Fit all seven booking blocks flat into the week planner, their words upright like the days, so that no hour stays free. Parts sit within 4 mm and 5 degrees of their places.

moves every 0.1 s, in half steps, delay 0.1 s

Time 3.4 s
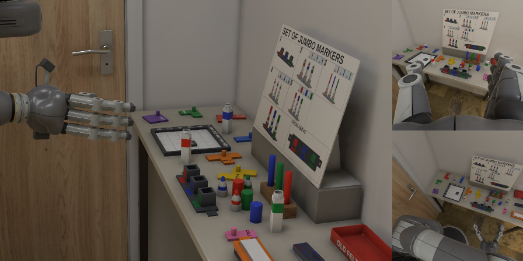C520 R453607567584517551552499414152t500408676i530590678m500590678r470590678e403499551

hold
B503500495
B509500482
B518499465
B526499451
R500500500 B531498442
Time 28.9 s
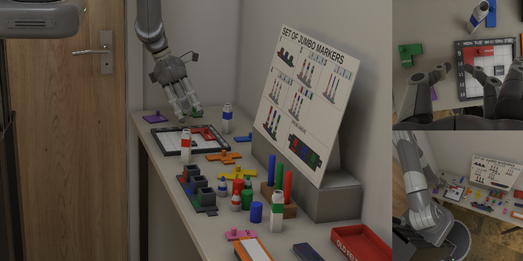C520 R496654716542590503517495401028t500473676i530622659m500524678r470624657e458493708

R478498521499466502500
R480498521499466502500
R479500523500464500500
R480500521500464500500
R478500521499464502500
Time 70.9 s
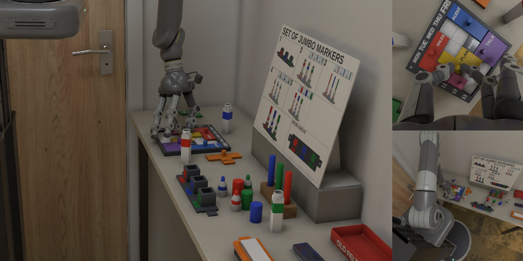C520 R495662695520595474430495429012t500481676i530602674m500517678r470600675e479501689

Ri500512492r500514491
Ri500514490r500515491
Ri500512492m500501500r500515490
Ri500512490r500513490
Ri500510492
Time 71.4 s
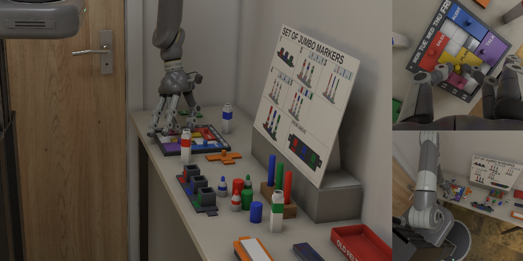C520 R495662695520595474430495429018t500478676i530614666m500520678r470617664e479501689

Ri500509492r500506495
Ri500506495
Rr500502498
Rt500499500i500504497m500501500
R500492500i500502498r500501499
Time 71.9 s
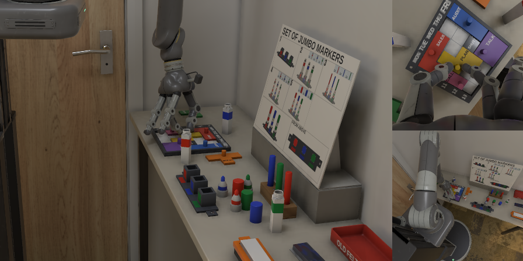C520 R495662695520595474430495429019t500478676i530623659m500520678r470624658e479501689

R500482500t500498500m500502500
R500458500500498500500
R501436496t500497500i500502498m500503500
R510422486500494500500t500497500m500503500
R520424474500488500500t500497500
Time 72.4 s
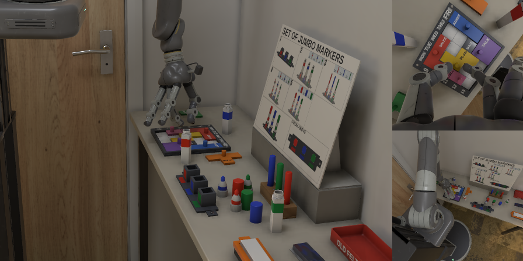C520 R496654695520595475431496428023t500476676i530623659m500522678r470624657e477493686

R533446455498480501500e499450444
R544472439498472499500e510470442
R553490429498468499500
R553496427500466500500
R553500429500466500500
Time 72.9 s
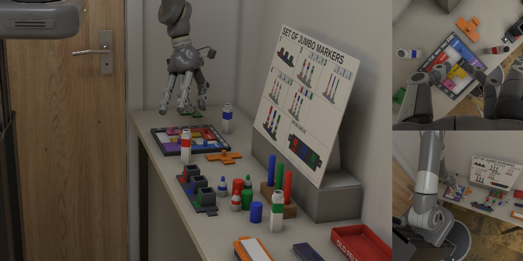C520 R505641682526594478448495415028t500473676i530623659m500524678r470624657e477481672

R551502429501468498500
R550504431501468498500
R547512434501470498500
R539532449501476498500
R526552466501484498500
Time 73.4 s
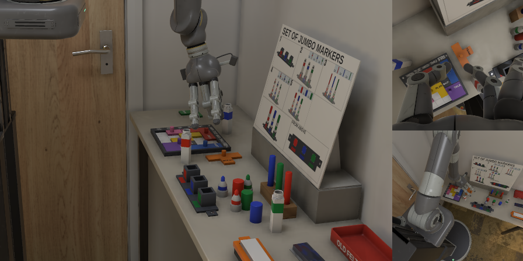C520 R520643661532594488479495402028t500473676i530623659m500524678r470625657e485484651

R513560483501492498500
R505556495
R500538500500500500500
R499520502
hold
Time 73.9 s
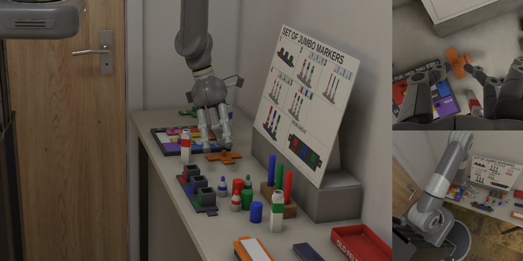C520 R523656658533594490485495401028t500473676i530623659m500524678r470624657e491495646

R500502500
hold
hold
hold
R500502500
R500504500t500501500i500502498m500499500
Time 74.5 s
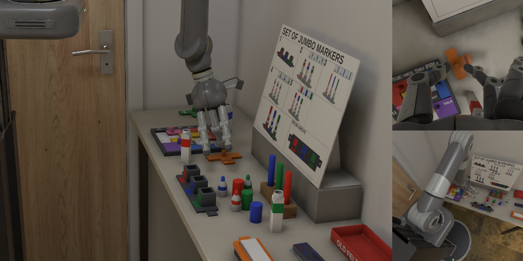C520 R523658658533594490485495401028t500473676i530623659m500524678r470624657e491496646

R500512500501502498500t500504499i500501499m500494498r500499501
R500520500t500503500i500502498m500497500r500500499e511524484
R500524500t500504499i500502498m500494498r500499501
R501522498t500501500i500503497m500501500r500501499
R500516500i500504496m500501500
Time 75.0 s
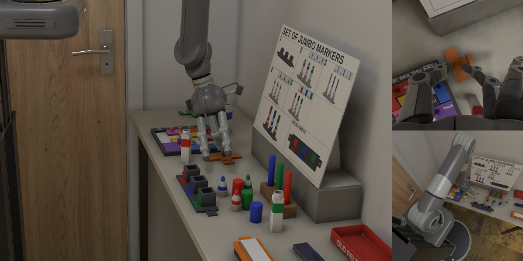C520 R523663658533594490484495401019t500477676i530621660m500519677r470624657e494501644

R500508500t500504500i500503497m500498501
hold
R500502500t500505500m500496500
R499502502t500504500m500495500
Rt500504500i500504496m500495500
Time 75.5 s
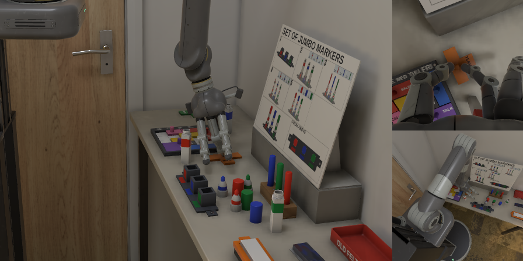C520 R523664658534594490484495401014t500481676i530620661m500517678r470625657e494503644

Rt500504500
Rt500501500m500499500
Rt500504498i500503497m500493497r500497502
Rt500507496i500499501m500487494r500493506
Rt500510496i500495504m500484493r500493506
R500496500i500493505r500492506
R500490500i500493505r500492506
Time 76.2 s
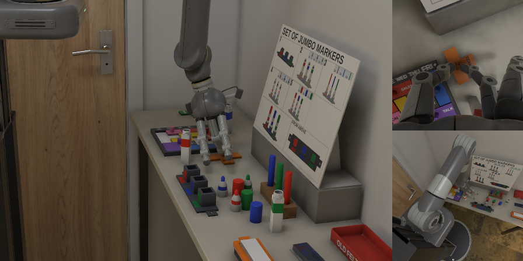C520 R523664658534594490484495401007t500483675i530616664m500514677r470619662e494503644

R500478500i500493505r500492506
R500466500500498500500i500492505r500492505
R501460498500492500500r500492505
R499464498500486500500r500492505
R501474498500478500500i500495502r500492505
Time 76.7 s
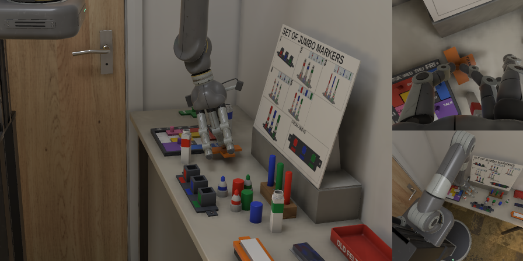C520 R523657658534594491487495401007t500483675i530606671m500514677r470607670e492496644

R501486498500470500500i500495502r500492504
R501494498500464500500i500495503
R501498496499464502500i500494503r500496502
R501500496500464500500r500496502
R501500498502464501500i500497501
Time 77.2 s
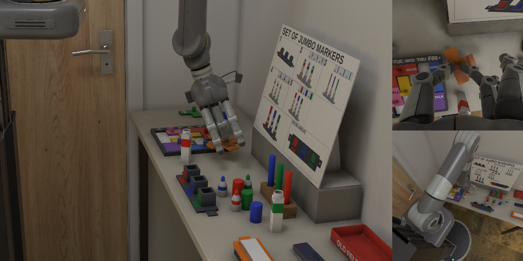C520 R523653658535594500515495401007t500483675i530599675m500514677r470598675e490492637

R499500498502464501500i500498501
R501500496500464500500
R501500498500464500500
R497500503502464501500
R482500512502464501500
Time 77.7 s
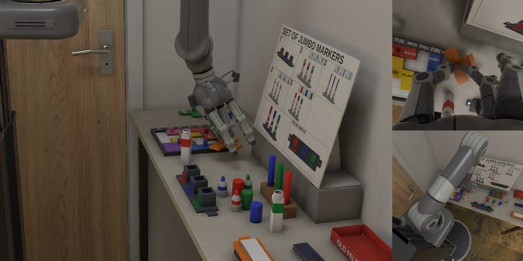C520 R523653658532594513552495415007t500483675i530595677m500514677r470595677e489493625

R465500522500464500500
R444500538500464500500
R427498553502464501500
R420500559502464501500
R418500558500464500500
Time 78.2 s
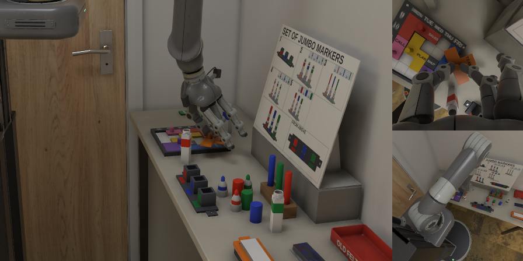C520 R511653666526594523576495435007t500483675i530595677m500514677r470595677e489493624

R418500558500464500500
R417500560500464500500
R420502557502466501500
R427504553501468502500
R443508542499474502500
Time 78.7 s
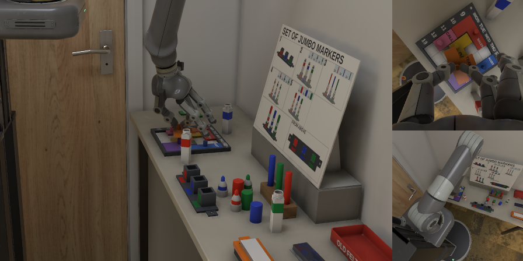C520 R487654684516593532594495467007t500483675i530595677m500514677r470595677e492495637

R460512531500482500500
R479516515500490500500
R493520502
R500518500
R500514500
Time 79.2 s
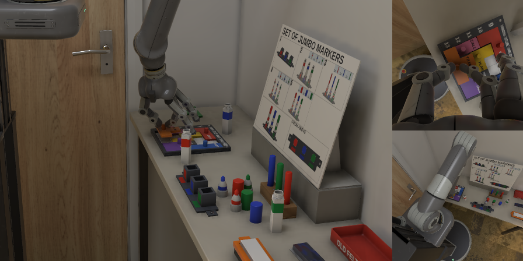C520 R479657690512594533598495479007t500483675i530595677m500514677r470594677e493500643

R500508500
R500504500
hold
hold
hold
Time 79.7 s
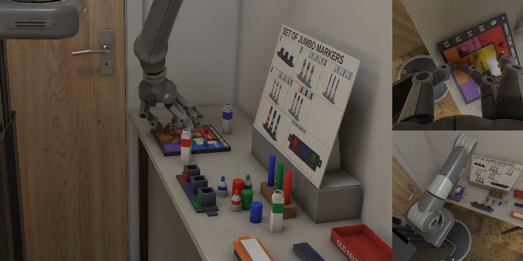C520 R479660690512594533598495479007t500483675i530595677m500514677r470594677e494502643

R500500500500498500500
hold
R500502500502498501500
R498504499
R501506498
R500506500
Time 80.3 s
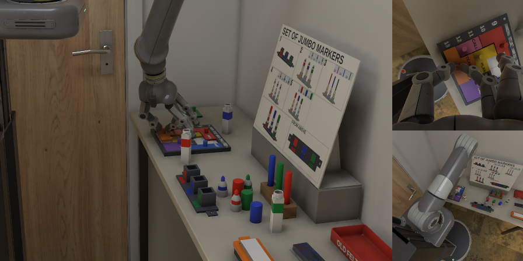C520 R479660690511593534598495480007t500483675i530595677m500514677r470594677e494503642

R500506500
R500508500
R500506500
R500504500
hold
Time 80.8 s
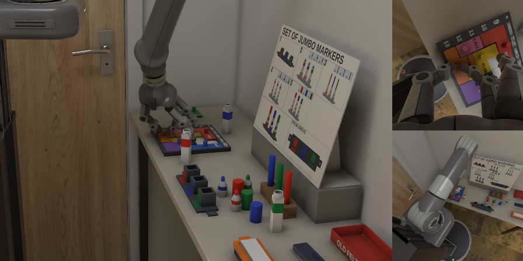C520 R479662690511593534598495480007t500483675i530595677m500514677r470594677e495505642

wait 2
Rt500505498m500493497
Rt500499500m500499500
Rt500498500m500501500
Rt500497500m500502500
Rt500497500m500503500
hold
Ri500504498m500503500r500504498
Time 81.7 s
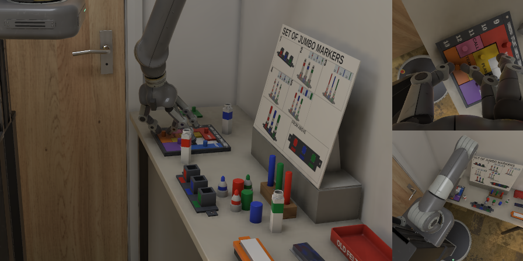C520 R479662690511593534598495480014t500480675i530595677m500517678r470594677e495505642

Rt500499500i500516491r500516491
Rt500499500i500517491r500519489
Rt500499500i500516490m500501500r500519488
Ri500514490r500515489
Rt500499500i500510492r500512491
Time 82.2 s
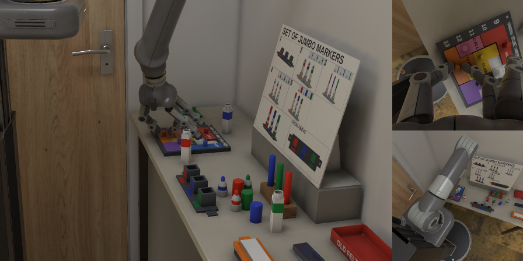C520 R479662690511593534598495480018t500479676i530614665m500519678r470616664e495505642

Ri500510492
R498496499t500498500m500501500
R498492499r500501499
R500482500t500498500i500501499m500502500
R502466501m500502500
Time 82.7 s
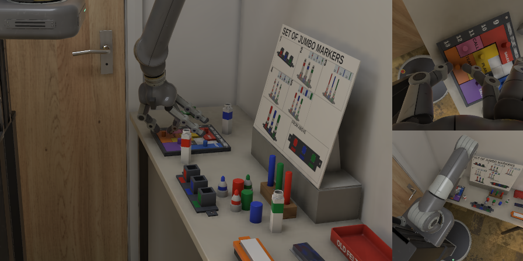C520 R479661690511593534598495480020t500477676i530624657m500520678r470624658e495504642

R505456512500496500500t500496500m500504500r500502498
R510454530500492500500t500497500i500502498
R519462553498488499500
R528476578498484499500
R534490596500480500500
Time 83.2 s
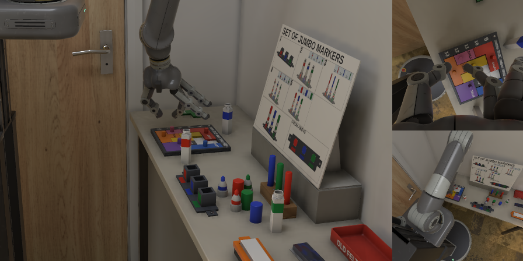C520 R483650701509594534599495489027t500474676i530623659m500524678r470623659e489491650

R536496601500478500500
R538498602499478502500
R538500604500478500500
R538500604500478500500
R538498602500478500500
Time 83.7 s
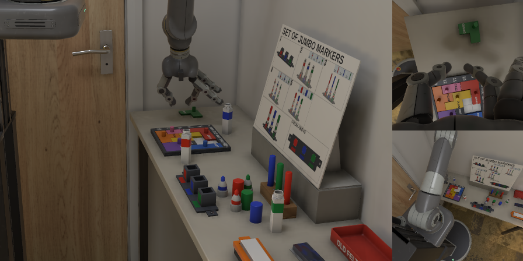C520 R493650727501594535600495508028t500474676i530623659m500524678r470623659e486493665

R537500599501478498500
R535504599501478498500
R529510585500482500500
R522518562500488500500
R515524535501492498500
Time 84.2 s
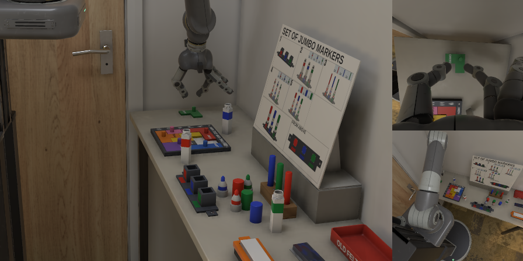C520 R502652753494594534596496527028t500474676i530623659m500524678r470623659e484502680

R506528514
R501522504
R500512500
R501506498
hold
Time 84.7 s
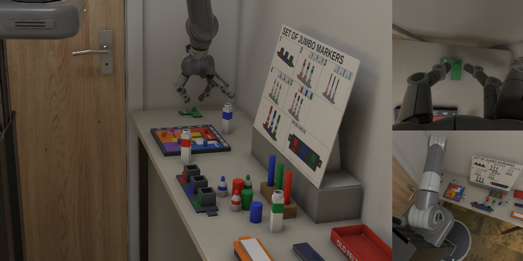C520 R503657756494594534595495530028t500474676i530623659m500524678r470623659e485509684

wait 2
R500500500
R500504500502500501500t500503500i500502498m500497500r500502498
R501514498i500501499m500495499r500501499
R501520498i500502498m500498500r500502498
R500524500t500503499i500501499m500495498r500502498
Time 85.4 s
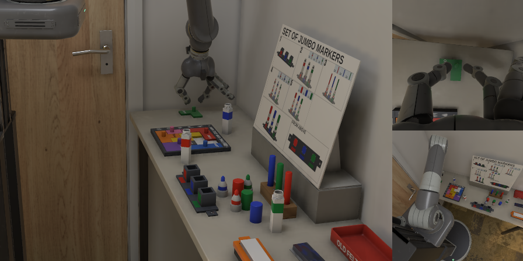C520 R503659756494594535595495530023t500476676i530622659m500521678r470622659e486512683

R500522500t500501500i500503497m500500501r500504496
R500514500
R500508500t500503501i500503497m500499501r500503497
R498504499t500504500m500495500
R498502499t500504500
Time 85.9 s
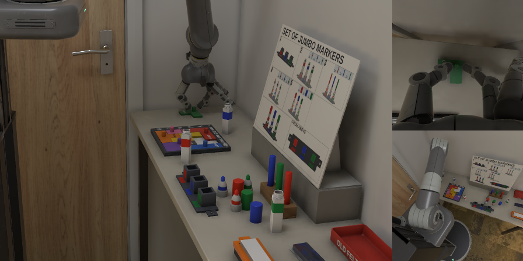C520 R503664756494594535595495530019t500478676i530621660m500520678r470622660e487515684

Rt500505500m500495500
Rt500505500m500495500
Rm500495500
Rt500501500m500497499
Rt500505498i500501499m500491496r500501499
Rt500509496i500497502m500485493r500497502
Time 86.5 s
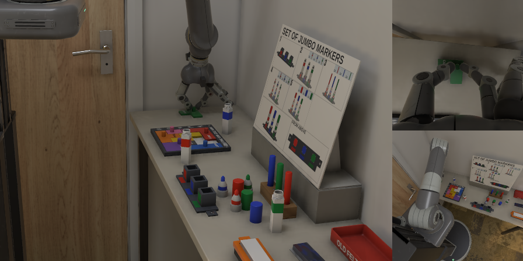C520 R503664756494594535595495530010t500482676i530621660m500515679r470621660e487515684

Rt500510496i500493505m500484493r500493505
R500496500t500511495i500493505m500484493r500493505
R501490498i500496503r500496503
R501478498i500499501r500499501
R501466498500502500500t500510496
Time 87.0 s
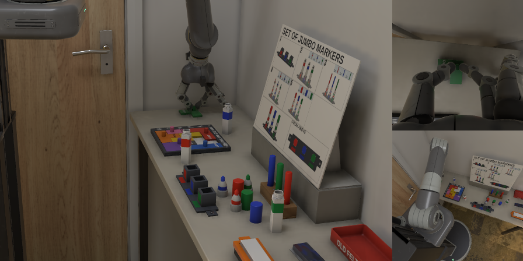C520 R503663756494594535595495530007t500483675i530608670m500514678r470608670e487514683

R496462493500506500500
R493464488500514500500
R489474478500524500500
R487486473500532500500i500499500r500499500
R486496469499536502500
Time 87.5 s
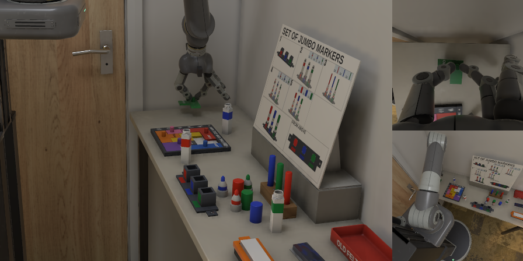C520 R502654753498594535598495519007t500483675i530609670m500514678r470609670e484504682

R486498467499536502500
R485500465498536499500i500495503r500495503
R484500467498538499500i500493504r500493504
R486500469500538500500
R486500469500536500500
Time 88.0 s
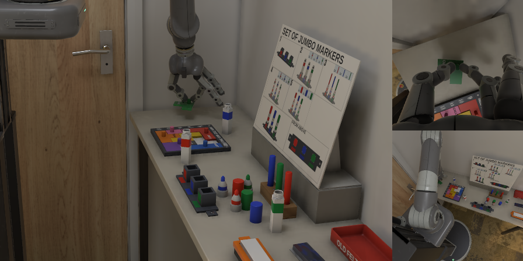C520 R498653743511594533598495479007t500483675i530603673m500514678r470602673e479496686

R486500467498536499500i500497501r500497501
R488500468498538499500
R490500470500538500500i500497501r500497501
R490500468500538500500i500496501r500496501
R490500468498536499500e482492522
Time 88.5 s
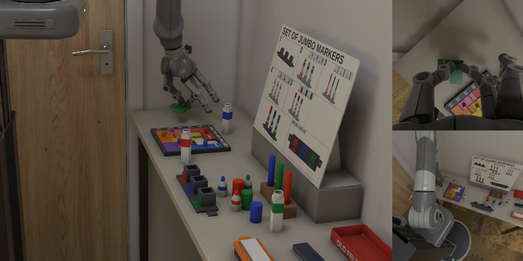C520 R495653734522594527584496446007t500483675i530598675m500514678r470598675e476493689

R491500471498536499500e482494522
R493500471500538500500e483494518
R494500469500538500500e485496517
R496498470498536499500
R496500470498536499500
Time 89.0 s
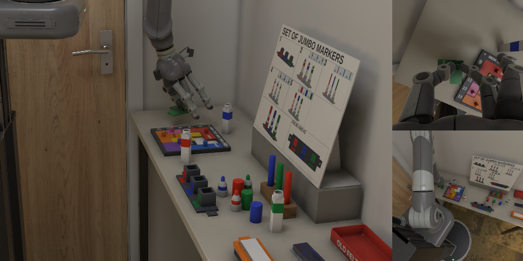C520 R493653726529594519562496422007t500483675i530595676m500514678r470595676e472492692

R496500470500538500500
R498500468500538500500
R502500469498538499500
R502500471498538499500
R501500473500536500500
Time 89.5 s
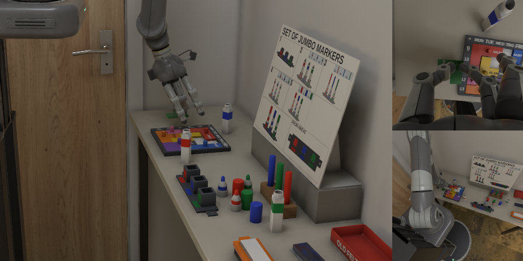C520 R493653717534594507530496405007t500483675i530595676m500514678r470595676e470491695

R504500470500536500500
R507500469498538499500
R505500472498538499500
R507500473500536500500
R510500472500536500500
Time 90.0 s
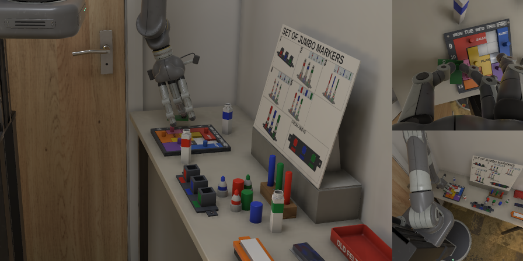C520 R494653709534594493491496401007t500483675i530595676m500514678r470595676e467491698

R512500470498538499500
R510500472498538499500e500502500
R512500472500538500500
R515500469500536500500
R514500471500536500500
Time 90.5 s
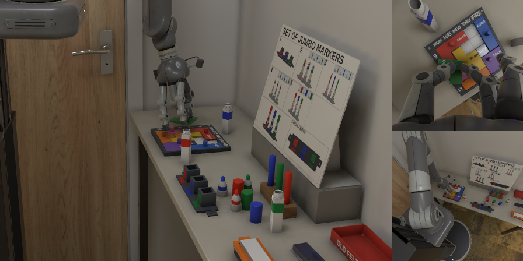C520 R497653701530594482459496409007t500483675i530595676m500514678r470595676e467491698

R516500471500538500500
R518500472500538500500
R517500469499536502500
R518498472499536502500
R518498472500538500500
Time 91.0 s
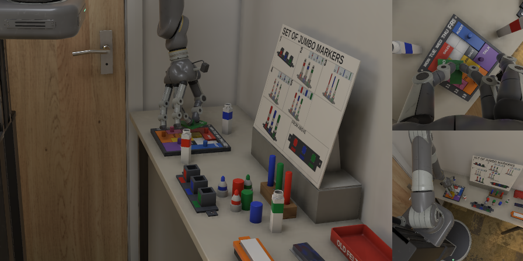C520 R501654693521594473429496429007t500483675i530595676m500514678r470595676e473492692

R521500470500538500500
R521500470500536500500
R520500472500536500500
R518502474500534500500
R514506479500526500500
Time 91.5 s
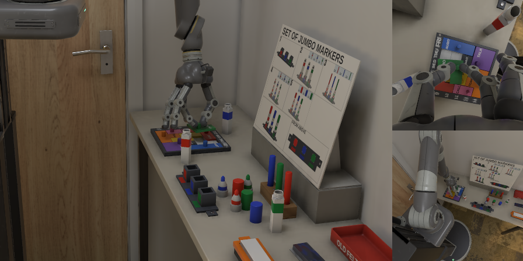C520 R507653684509594467408496462007t500483675i530595676m500514678r470595676e481495682

R511508484500518500500
R506512493500510500500
R502516499
R500516500
R500516500
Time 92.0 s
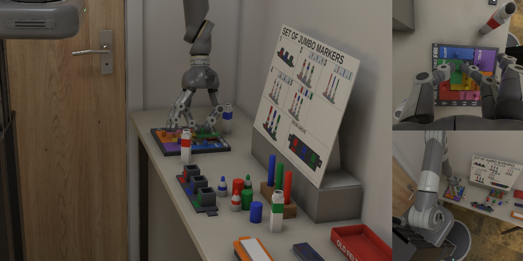C520 R508656681505594466404496473007t500483675i530595676m500514678r470595676e483498680

R500512500
R500510500
R500506500
hold
hold
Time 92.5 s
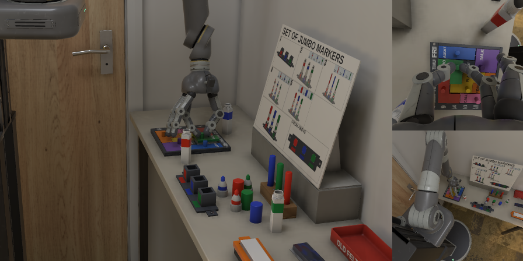C520 R508660681505594466404496473007t500483675i530595676m500514678r470595676e484501681

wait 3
R501500498
R501502498499498502500
R498504499
R500506500
R500508500
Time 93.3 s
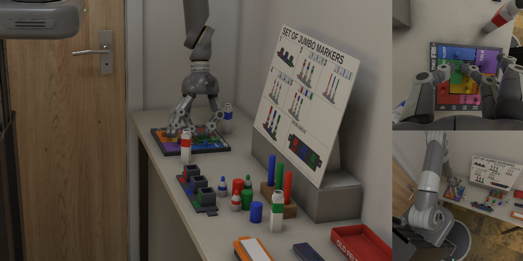C520 R508660681505594466404495472007t500483675i530595676m500514678r470595676e484502681

R500508500
R498506499
R498506499
hold
R500502500
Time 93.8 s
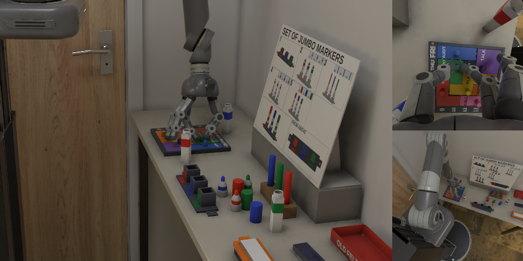C520 R508662681505594466404495472007t500483675i530595676m500514678r470595676e484503681

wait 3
Rt500505498m500492497
Rt500499500m500499500
Rt500498500m500501500
Rt500497500m500503500
Rt500497500m500504500
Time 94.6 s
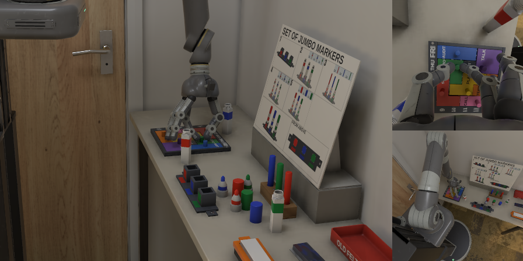C520 R508662681505594466404495472010t500482676i530595676m500515678r470595676e484503681

Rt500497500i500502499m500504500r500502499
Rt500498500i500510495r500510495
Ri500519489m500502500r500519489
Ri500518490r500518490
Ri500518488r500518488
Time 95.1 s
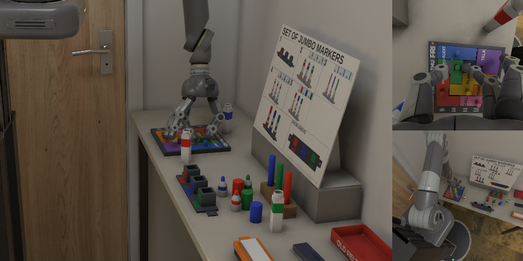C520 R508662681505594466404495472018t500478676i530607669m500519678r470607669e484503681

Rt500499500i500513491r500513491
Ri500509493r500509493
Rr500505496
R501498498t500499500i500501499m500501500
R501494498i500503497
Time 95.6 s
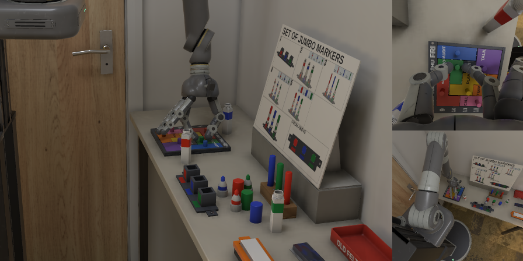C520 R508662681505594466404495472019t500478676i530623659m500520678r470623658e484503681

R500484500t500498500m500502500
R500470500
R498454499t500496500m500504500
R492436498
R477428492t500495500m500505500
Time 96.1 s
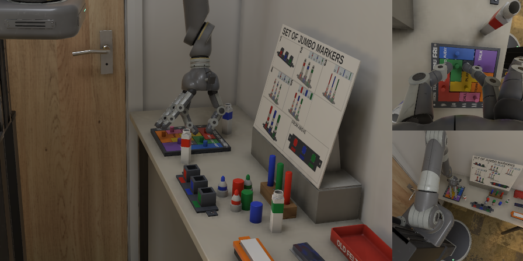C520 R508654681505594466404495472025t500475676i530622659m500523678r470625657e482494678

R459426484
R444434476t500495500m500505500
R438446475
R448464479t500495500m500505500
R468482487498500501500
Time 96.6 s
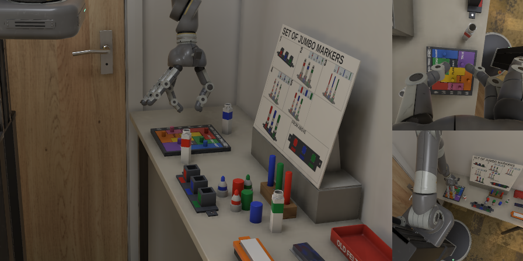C520 R495636676506594467404496472037t500469676i530622659m500529678r470625657e472476676

R487494494t500495500m500505500
Rt500496500
R498500499
hold
hold
